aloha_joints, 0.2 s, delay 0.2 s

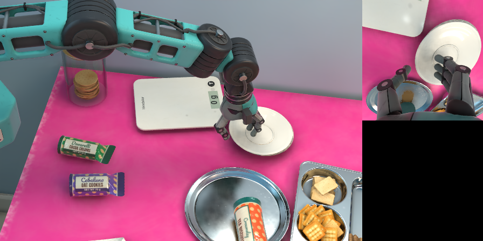R joints -56 76 41 -5 56 -14, 394 592 54, 3 13 -99, 28 95 13, 44, tips 0 -30 122, 19 29 123, 0 29 123, -19 29 123. Camera 987 -111 1090, -50 44 -74, 62 78 5
[-0.984, 1.327, 0.717, -0.081, 0.970, -0.236, 0.41, 0.000, -0.030, 0.122, 0.019, 0.029, 0.123, 0.000, 0.029, 0.123, -0.019, 0.029, 0.123]

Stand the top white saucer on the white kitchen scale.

[-0.984, 1.339, 0.708, -0.081, 0.966, -0.238, 0.41, 0.000, -0.031, 0.122, 0.019, 0.029, 0.123, 0.000, 0.029, 0.123, -0.019, 0.029, 0.123]
